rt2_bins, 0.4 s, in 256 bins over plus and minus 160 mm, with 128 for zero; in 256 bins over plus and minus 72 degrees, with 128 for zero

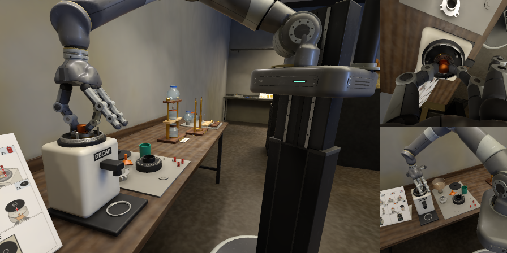R 669 -253 267, 0 0 -100, -81 58 0, 19, tips 0 -22 175, 30 113 167, 0 20 178, -30 118 163. Base. Camera 712 381 388, -54 -81 -21, -84 55 3

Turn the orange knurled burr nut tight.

0 128 128 128 128 127 65 248 128 128 128 128 125 130 128 128 128 128 121 132 128 128 128
